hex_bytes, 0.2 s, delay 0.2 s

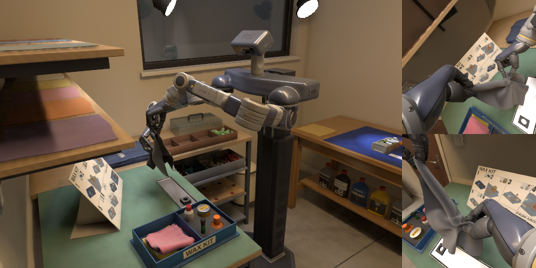R -232 534 1208, 42 76 -49, -76 0 -65, 0, tips 16 36 125, 25 50 126, 3 47 125, -10 43 56, -22 42 51. L -193 391 1094, -7 100 0, 99 7 -7, 0, tips 16 -40 126, 23 -51 126, 7 -49 127, -10 -43 56, -22 -41 51. Base. Camera 1576, -1 35 94, 100 3 0

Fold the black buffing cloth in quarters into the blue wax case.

800800800800800800FFF8008008008008008008008008008008008008008008008008008007E57F8802FFF800800800800800800800800800800800800800800800800800800
